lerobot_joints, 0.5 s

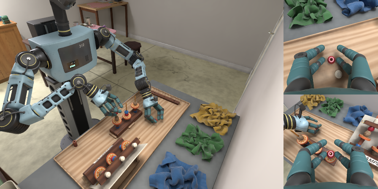R joints 44 47 -48 133 41 -76 128, 487 -83 172, 63 36 -68, 50 -87 0, 17, tips 19 -17 131, 19 16 131, -19 17 131, -19 -17 131. L joints 44 35 -60 96 27 -54 128, 613 98 34, 69 -25 -68, -34 -94 0, 29, tips 19 23 131, 19 -23 131, -19 -23 131, -19 23 131. Torso joints 658. Base. Camera 910 -486 736, -45 64 -63, 81 59 2
{"right_j1.pos": 43.9, "right_j2.pos": 46.6, "right_j3.pos": -47.8, "right_j4.pos": 132.8, "right_j5.pos": 40.7, "right_j6.pos": -76.2, "right_j7.pos": 128.2, "right_grip.pos": 15, "right_thumb_x.pos": 18.6, "right_thumb_y.pos": -16.8, "right_thumb_z.pos": 131.2, "right_index_x.pos": 18.6, "right_index_y.pos": 16.4, "right_index_z.pos": 131.1, "right_middle_x.pos": -18.6, "right_middle_y.pos": 16.8, "right_middle_z.pos": 131.0, "right_ring_x.pos": -18.6, "right_ring_y.pos": -17.5, "right_ring_z.pos": 131.3, "left_j1.pos": 44.1, "left_j2.pos": 34.8, "left_j3.pos": -59.9, "left_j4.pos": 96.1, "left_j5.pos": 26.8, "left_j6.pos": -53.6, "left_j7.pos": 128.5, "left_grip.pos": 26, "left_thumb_x.pos": 18.6, "left_thumb_y.pos": 22.8, "left_thumb_z.pos": 131.2, "left_index_x.pos": 18.6, "left_index_y.pos": -22.5, "left_index_z.pos": 130.7, "left_middle_x.pos": -18.6, "left_middle_y.pos": -22.7, "left_middle_z.pos": 130.6, "left_ring_x.pos": -18.6, "left_ring_y.pos": 22.8, "left_ring_z.pos": 130.7, "t1.pos": 658.1, "forward.pos": 0.0, "left.pos": 0.0, "turn_left.pos": 0.0}

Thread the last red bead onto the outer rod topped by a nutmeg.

{"right_j1.pos": 41.9, "right_j2.pos": 47.5, "right_j3.pos": -50.0, "right_j4.pos": 132.1, "right_j5.pos": 37.7, "right_j6.pos": -72.9, "right_j7.pos": 128.7, "right_grip.pos": 15, "right_thumb_x.pos": 18.6, "right_thumb_y.pos": -16.7, "right_thumb_z.pos": 131.6, "right_index_x.pos": 18.6, "right_index_y.pos": 16.9, "right_index_z.pos": 131.3, "right_middle_x.pos": -18.6, "right_middle_y.pos": 8.8, "right_middle_z.pos": 129.0, "right_ring_x.pos": -18.6, "right_ring_y.pos": -9.1, "right_ring_z.pos": 128.5, "left_j1.pos": 44.0, "left_j2.pos": 34.7, "left_j3.pos": -59.9, "left_j4.pos": 96.0, "left_j5.pos": 26.7, "left_j6.pos": -53.5, "left_j7.pos": 128.5, "left_grip.pos": 27, "left_thumb_x.pos": 18.6, "left_thumb_y.pos": 22.9, "left_thumb_z.pos": 130.7, "left_index_x.pos": 18.6, "left_index_y.pos": -23.1, "left_index_z.pos": 130.8, "left_middle_x.pos": -18.6, "left_middle_y.pos": -23.1, "left_middle_z.pos": 131.6, "left_ring_x.pos": -18.6, "left_ring_y.pos": 23.3, "left_ring_z.pos": 130.8, "t1.pos": 657.2, "forward.pos": 0.0, "left.pos": 0.0, "turn_left.pos": 0.0}
